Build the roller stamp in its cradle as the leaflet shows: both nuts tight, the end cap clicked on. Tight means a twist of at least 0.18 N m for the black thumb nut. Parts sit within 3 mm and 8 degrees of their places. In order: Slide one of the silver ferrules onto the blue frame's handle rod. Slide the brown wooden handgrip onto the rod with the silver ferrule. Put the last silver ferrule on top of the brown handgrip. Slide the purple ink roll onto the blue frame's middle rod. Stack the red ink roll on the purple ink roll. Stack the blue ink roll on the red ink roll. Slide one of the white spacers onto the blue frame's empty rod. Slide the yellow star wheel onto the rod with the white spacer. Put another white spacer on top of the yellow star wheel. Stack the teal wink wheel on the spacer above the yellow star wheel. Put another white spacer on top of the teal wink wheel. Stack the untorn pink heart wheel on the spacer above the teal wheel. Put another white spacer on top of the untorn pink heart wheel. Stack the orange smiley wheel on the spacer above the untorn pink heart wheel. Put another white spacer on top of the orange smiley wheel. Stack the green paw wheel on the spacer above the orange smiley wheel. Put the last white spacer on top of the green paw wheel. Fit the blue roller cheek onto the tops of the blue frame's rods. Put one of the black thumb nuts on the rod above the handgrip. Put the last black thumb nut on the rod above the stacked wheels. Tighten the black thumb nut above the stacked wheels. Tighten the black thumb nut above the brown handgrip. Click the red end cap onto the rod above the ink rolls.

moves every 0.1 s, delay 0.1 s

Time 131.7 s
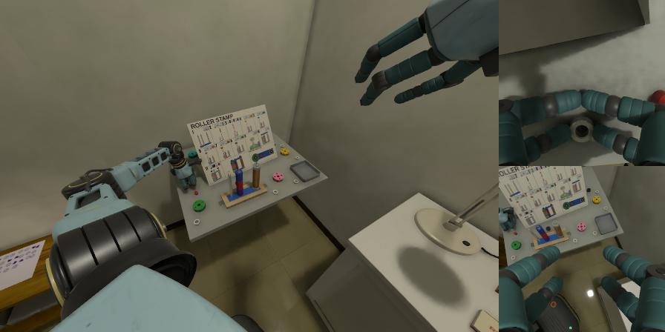C542 R548520321490576565599500515042t519471631i519529631m481529631r481472631e589512226 L428654395517598506535500406000t519506608i519493608m481483609r481518609e407580318 E540541

L500499499
Lt500504500i500496500m500499499r500501499
Lt500513501i500488501m500495500r500505500
Lt500518502i500483502m500492501r500507501
Lt500515501i500485501r500507501
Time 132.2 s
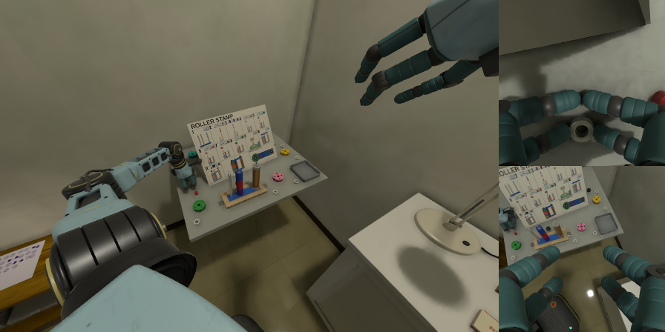C542 R548520321490576565599500515042t519471631i519529631m481529631r481472631e589512226 L428654395517598506535500406005t519510609i519489609m481481609r481519609e407580318 E540541

Lr500504501
Lm500497501r500503501
hold
L500497498m500498501
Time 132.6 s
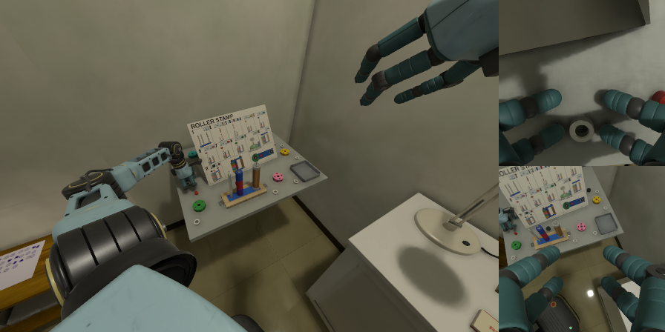C542 R548520321490576565599500515042t519471631i519529631m481529631r481472631e589512226 L428654395517598506535500406034t519525610i519475610m481475609r481525609e407580318 E540541

L500489498m500498501
L500479498
L500467498m500500499
L500460498
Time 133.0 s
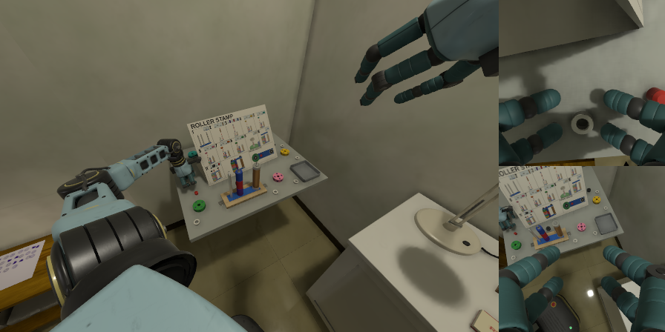C542 R548520321490576565599500515042t519471631i519529631m481529631r481472631e589512226 L428649395517598506535500406035t519525610i519475610m481474610r481526610e406579318 E540541

L500461498
L500468498
L500480498
Lm500500501
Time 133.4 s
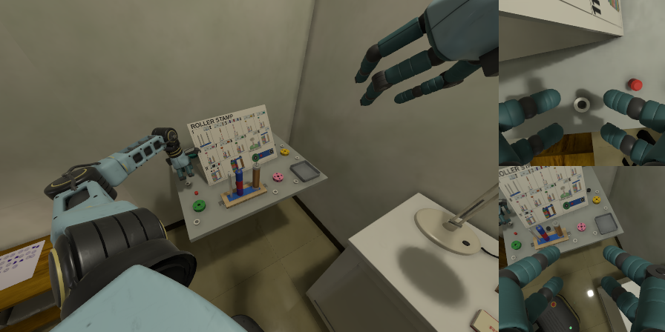C542 R548520321490576565599500515042t519471631i519529631m481529631r481472631e589512226 L428637395517598506535500406035t519525610i519475610m481475609r481526610e403575317 E540541

hold
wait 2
Lt500502502i500498502m500498502r500501502
Lt500510512i500490512m500489512r500510512
Lt500524520i500475520m500474520r500525520
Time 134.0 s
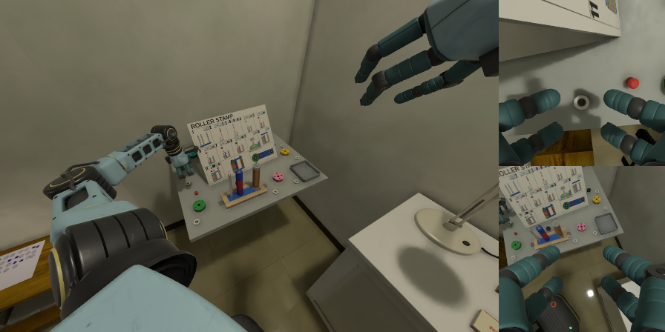C542 R548520321490576565599500515042t519471631i519529631m481529631r481472631e589512226 L428636395517598506535500406037t519526611i519474611m481474611r481526611e403575317 E540541

Lt500532519i500466519m500465519r500534519
Lt500530510i500470511m500470511r500530511
Li500483504
Li500491500m500491500r500509500
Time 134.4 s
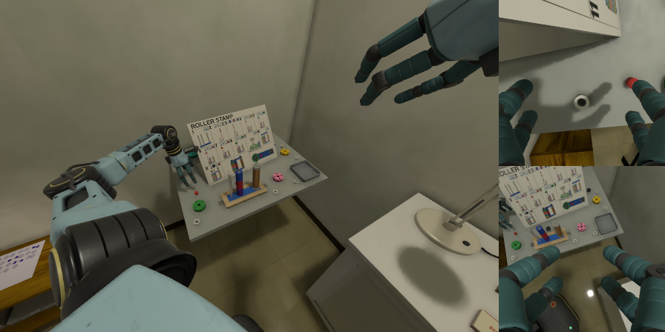C542 R548520321490576565599500515042t519471631i519529631m481529631r481472631e589512226 L428636395517598506535500406105t519562632i519440631m481440632r481560632e403575317 E540541

hold
hold
L500496499502497496500t500488500i500512500m500512500r500489500
L499493499503494492500
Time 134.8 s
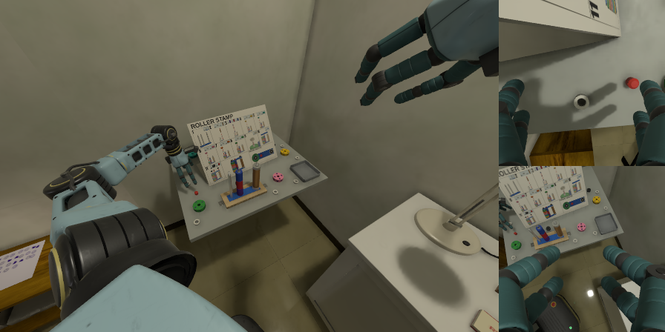C542 R548520321490576565599500515042t519471631i519529631m481529631r481472631e589512226 L428636395517598506535500406112t519566631i519435631m481434631r481566631e403575317 E540541

L497490499505490488500t500490499r500489499
L496490498507487486500t500491499i500510499m500509499r500490499
L496491498509486484500t500489499i500511499m500510499r500489499
L496492498510485484500t500488500i500511500m500510500r500488500
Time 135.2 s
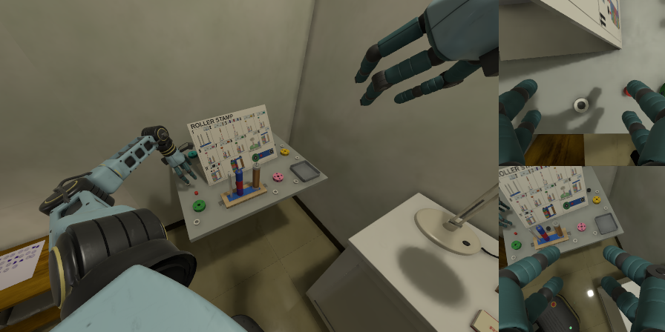C542 R548520321490576565599500515042t519471631i519529631m481529631r481472631e589512226 L427633395529594515546500411085t519551631i519449631m481448631r481551631e402580312 E540541

L495493497510485484500t500488500i500512500m500511500r500488500
L495494497511485485500t500487500i500513500m500512500r500487500
L496496497512485485500t500488500i500512500m500511500r500488500
L497497497513486485500t500489500i500512500m500512500r500488500
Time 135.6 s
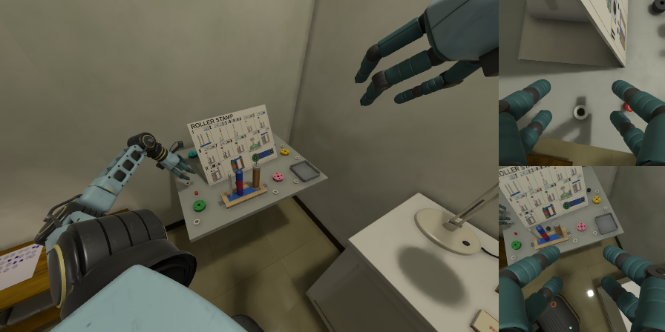C542 R548520321490576565599500515042t519471631i519529631m481529631r481472631e589512226 L426631395542585532561500421056t519535631i519463631m481461631r481537631e401589302 E540541

L497498496513486486500t500495500i500505500m500511500r500495500
L496499496514485487500t500496500i500505500m500505500r500495500
L497500495514485487500i500504500m500505500r500496500e516529468
L497501495515485488500t500494499i500510498m500508498r500490498e520530469
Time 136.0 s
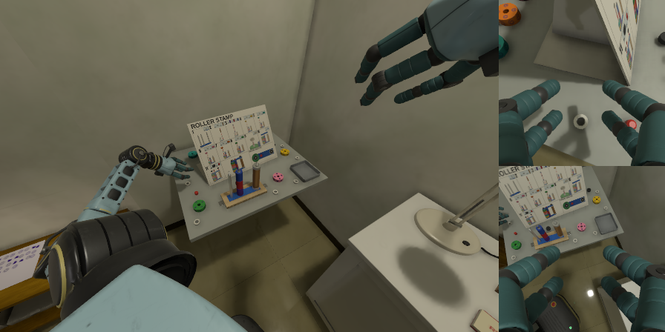C542 R548520321490576565599500515042t519471631i519529631m481529631r481472631e589512226 L425630395548571553574500433040t519527631i519471631m481471631r481529631e403598291 E540541

L498503495515486488500t500499500i500502500m500503500r500497500
L498506495516485489500m500501500
L498509495516485490500
L498511495516486491500
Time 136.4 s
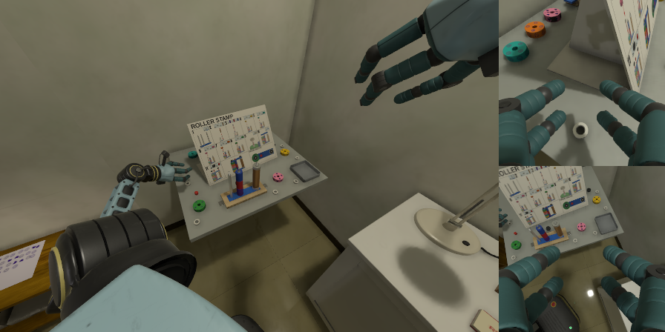C542 R548520321490576565599500515042t519471631i519529631m481529631r481472631e589512226 L424631394545553572585500447034t519525631i519475631m481475631r481525631e410608281 E540541

L499513495515488493500r500501500
L500513496512490494500
L500510497508493497500
hold
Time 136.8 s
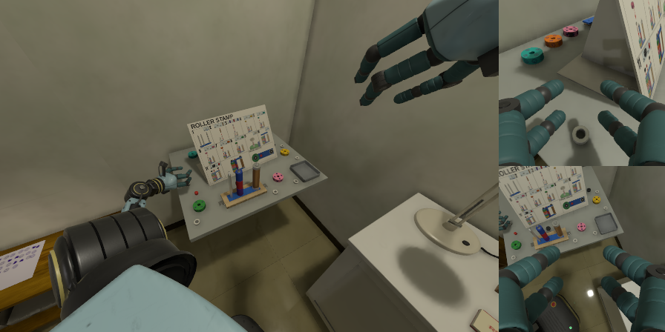C542 R548520321490576565599500515042t519471631i519529631m481529631r481472631e589512226 L423635393538536585591500459035t519526631i519474631m481474631r481526631e420615273 E540541

hold
hold
hold
L500507499
L499515499
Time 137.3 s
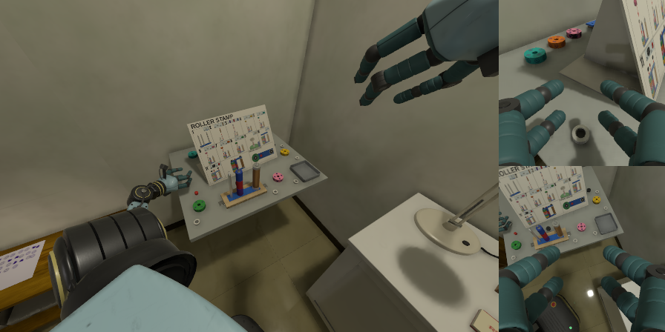C542 R548520321490576565599500515042t519471631i519529631m481529631r481472631e589512226 L423636393537534587592500461035t519526631i519474631m481474631r481526631e422617271 E540541

L499520499500501499500
L499521499
L500520499500500500500
L500518499
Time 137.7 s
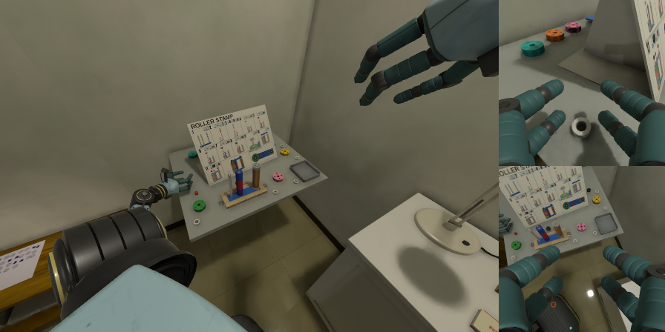C542 R548520321490576565599500515042t519471631i519529631m481529631r481472631e589512226 L423642393538534586592499460035t519526631i519474631m481474631r481526631e424618273 E540541

L500511498
L500505498
hold
Lt500495500i500505500m500505500r500495500
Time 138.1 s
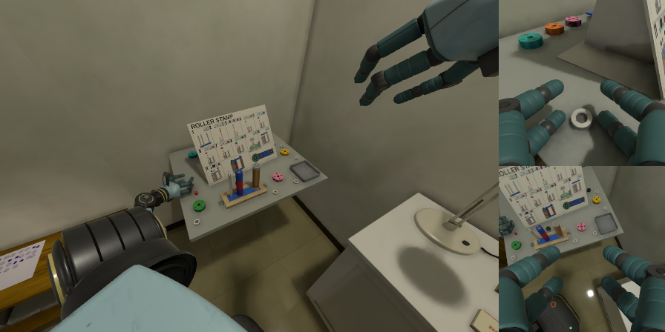C542 R548520321490575565599500515042t519471631i519529631m481529631r481472631e589512227 L423646394537534587592500461035t519526631i519474631m481474631r481526631e425618274 E540541

hold
Lt500495500i500505500
Lt500495500i500505500m500506500r500495500
Lt500496500i500505500m500507499r500495500
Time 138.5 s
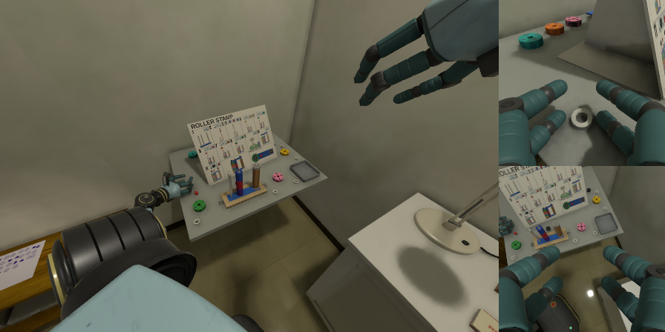C542 R548520321490575565599500515042t519471631i519529631m481529631r481472631e589512227 L423646394537534587592500461026t519521631i519478631m481475632r481524631e425618274 E540541

Lt500497500r500494500
Lt500499500i500501500m500505499r500497500
Lt500495498i500508497m500510497r500490497
L500501499t500489496i500516494m500518494r500481493
